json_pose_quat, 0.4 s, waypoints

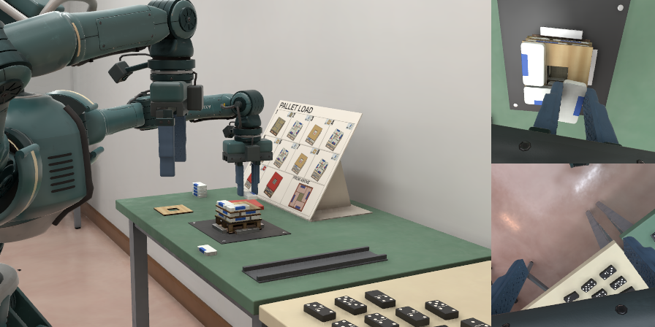R 353 -221 272, 0 0 -100, 0 100 0, 110. L 439 375 94, 0 0 -100, 93 37 0, 25. Base. Camera 508 -1239 456, -5 98 -18, 100 5 0
{"right": {"position": [0.353, -0.221, 0.272], "rotation": [0.000, 0.000, 1.000, 0.000], "gripper": 0.110}, "left": {"position": [0.439, 0.375, 0.094], "rotation": [0.000, 0.562, 0.827, -0.002], "gripper": 0.025}, "base": [0.000, 0.000, 0.000]}

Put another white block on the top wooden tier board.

{"left": {"position": [0.441, 0.382, 0.093], "rotation": [-0.002, 0.507, 0.862, 0.001], "gripper": 0.016}}
